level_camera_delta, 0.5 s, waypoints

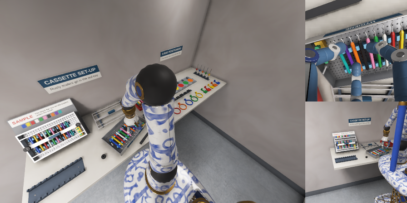R -134 631 371, -2 100 1, -98 -1 -18, 38, tips 0 -27 147, 23 14 147, -23 14 147. Base. Camera 733, 0 71 71, 100 0 0

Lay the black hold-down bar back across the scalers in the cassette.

R606507548499578499499t500500500i500500500m500500500 B500500500
